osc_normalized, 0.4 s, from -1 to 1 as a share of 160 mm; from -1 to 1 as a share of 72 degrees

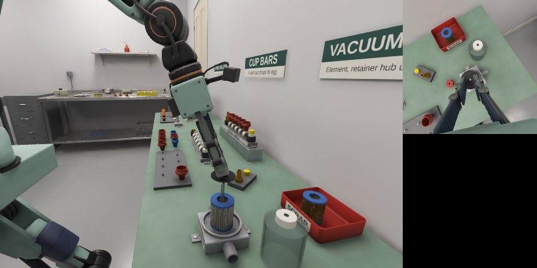R 575 -93 188, 34 -6 -94, -17 -99 0, 20. Camera 490 -461 366, 12 95 -29, 99 -12 0

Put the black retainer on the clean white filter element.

[0.001, 0.000, -0.047, 0.000, 0.000, 0.000, 0.85]
